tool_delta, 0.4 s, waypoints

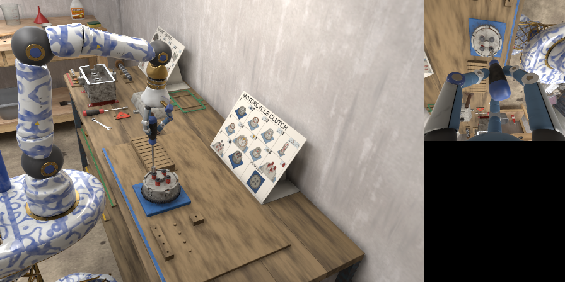R -150 609 975, -8 100 -2, -99 -8 -7, 28, tips 0 -18 145, 21 13 150, -18 12 149. Base. Camera 919, 4 56 83, 100 -7 0

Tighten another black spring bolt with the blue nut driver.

R501504504510497533487t500493503i493496498m506497498 B500500500
